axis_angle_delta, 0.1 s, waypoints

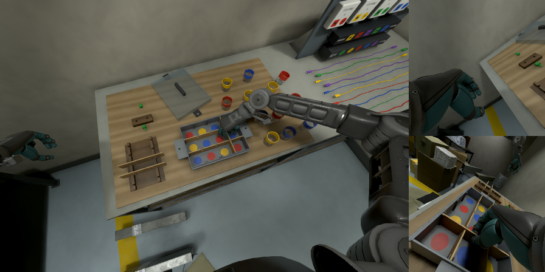R 458 -218 54, -2 3 -100, 2 100 3, 0, tips 15 41 124, 24 54 126, 6 54 125, -10 42 56. L 546 420 200, 0 0 -100, -100 1 0, 27, tips 15 -26 124, 23 -68 125, 6 -68 125, -10 -40 66. Base. Camera 216 -20 698, 38 -14 -91, -33 -94 0

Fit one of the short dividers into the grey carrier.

right position: 0.0 0.0 0.0; thumb: 0.1 0.6 -0.2; index: 0.0 -0.3 -0.1; middle: -0.1 -0.2 -0.1; ring: 0.0 0.0 0.0
left position: 0.0 -0.1 0.1; gripper: 2.7; thumb: 0.0 0.0 0.0; index: 0.0 0.0 0.0; middle: 0.0 0.0 0.0; ring: 0.0 0.0 0.0
